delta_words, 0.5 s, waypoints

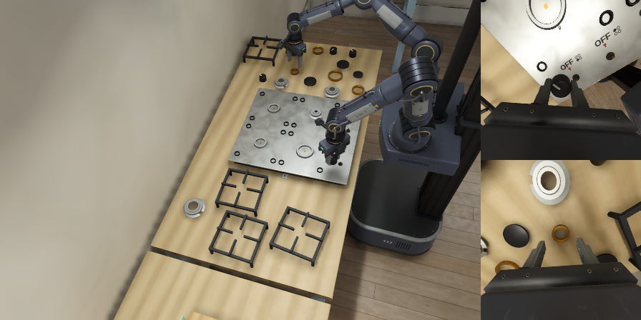R 117 1293 1554, 0 100 0, -66 0 76, 60. L 212 1259 919, 0 100 0, 87 0 50, 35. Base. Camera 2180, -9 80 60, 99 12 0

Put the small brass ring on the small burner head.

R right 0 tipaway 0 L right 36 down 11 away 15 cw 13 close 15
